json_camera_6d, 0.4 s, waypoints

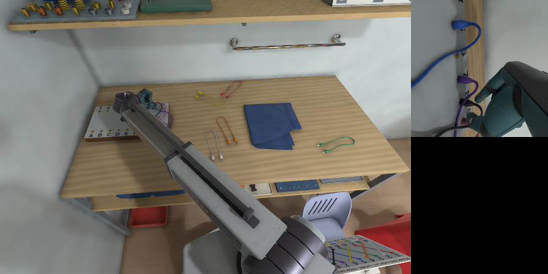R -273 -170 1014, 62 20 76, -42 -73 54, 5, tips 15 30 122, 16 65 123, 7 35 83, -9 31 77, -17 31 66. Base. Head -5 53. Camera 1606, 0 -60 -80
{"arm": {"position": [-0.273, -0.170, 1.014], "rotation": [-0.658, 0.654, 0.372, -0.422, -0.730, 0.537], "gripper": 0.005, "thumb": [0.015, 0.030, 0.122], "index": [0.016, 0.065, 0.123], "middle": [0.007, 0.035, 0.083], "ring": [-0.009, 0.031, 0.077], "little": [-0.017, 0.031, 0.066]}, "base": [0.000, 0.000, 0.000], "head": [-0.081, 0.929]}

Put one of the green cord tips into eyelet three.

{"arm": {"position": [-0.219, -0.188, 0.985], "rotation": [-0.659, 0.651, 0.376, -0.421, -0.734, 0.533], "gripper": 0.005, "thumb": [0.015, 0.030, 0.122], "index": [0.016, 0.065, 0.123], "middle": [0.007, 0.036, 0.087], "ring": [-0.008, 0.032, 0.078], "little": [-0.017, 0.032, 0.071]}, "base": [0.000, 0.000, 0.000], "head": [-0.081, 0.929]}
